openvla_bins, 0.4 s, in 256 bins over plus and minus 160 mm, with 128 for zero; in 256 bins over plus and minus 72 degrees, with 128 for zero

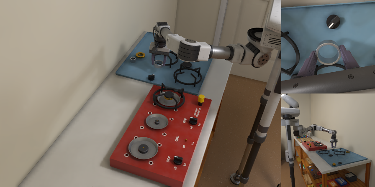R 103 -176 1968, -4 78 62, -98 -16 13, 54. Base. Camera 1164, 4 -78 -62

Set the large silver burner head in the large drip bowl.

121 137 58 128 129 127 116 128 128 128
